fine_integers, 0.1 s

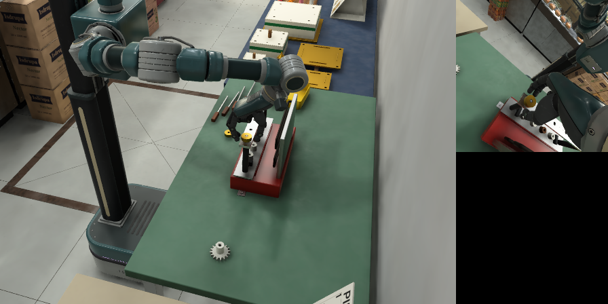R 542 -231 197, 1 0 -100, -99 -11 -1, 38, tips 15 20 124, 24 73 126, 6 73 125, -10 40 66, -21 39 59. Base. Camera 733 -1131 918, -20 74 -65, 96 27 1
54161,-23068,19744,-23345,20914,-102,3771,1529,2027,12411,2426,7289,12553,599,7308,12505,-977,4045,6624,-2120,3924,5945,0,0,0

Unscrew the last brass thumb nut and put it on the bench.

54091,-23146,19671,-17083,26162,-61,3803,1515,2041,12411,2425,7211,12551,597,7314,12502,-979,4044,6630,-2099,3936,5949,6,-2,2
